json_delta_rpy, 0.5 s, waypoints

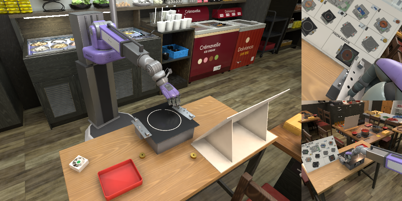R 801 -64 111, 12 17 -98, 98 -17 9, 10, tips 15 26 122, 15 67 123, 6 36 87, -9 32 78, -18 32 70. Base. Camera 1285 -742 668, -60 59 -54, 71 71 0

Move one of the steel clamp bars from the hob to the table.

{"arm": {"position": {"x": 0.0, "y": 0.1, "z": 0.0}, "rotation": {"roll": -0.2, "pitch": 0.6, "yaw": 0.5}, "grip": 0.07, "thumb": {"thumb_x": -0.1, "thumb_y": 2.7, "thumb_z": 0.0}, "index": {"index_x": 0.5, "index_y": -4.1, "index_z": -0.6}, "middle": {"middle_x": 0.0, "middle_y": -0.1, "middle_z": 0.0}, "ring": {"ring_x": -0.1, "ring_y": -0.1, "ring_z": -0.5}, "little": {"little_x": 0.3, "little_y": 0.3, "little_z": 0.6}}, "base": {"forward": -0.7, "left": -0.2, "turn_left": 0.0}}
